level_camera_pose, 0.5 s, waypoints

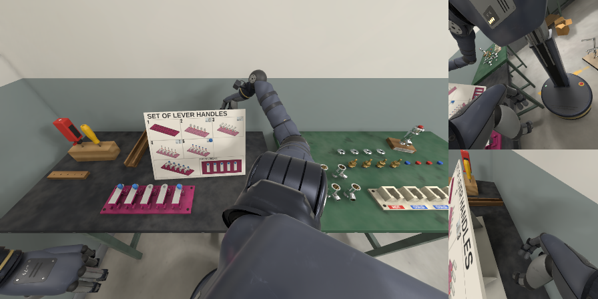R 17 415 639, -17 95 -26, -71 6 70, 34, tips 15 21 125, 24 71 126, 6 71 125, -10 40 66, -21 39 60. L -311 450 24, -1 100 0, -99 -1 -12, 31, tips 15 -24 124, 24 -69 125, 6 -70 125, -10 -40 66, -21 -39 59. Base. Head -60 45. Camera 1469, 0 71 71, 100 0 0
R504604410483595474429506570034t500500500i500500500m500500500r500500500l500500500 L422613256499600500401499488031t500500500i500500500m500500500r500500500l500500500 B500500500 E500500

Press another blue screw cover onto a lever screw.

R521620409497600493418501557032t500502500m500499500r500501500 L422612256499600500401499489031
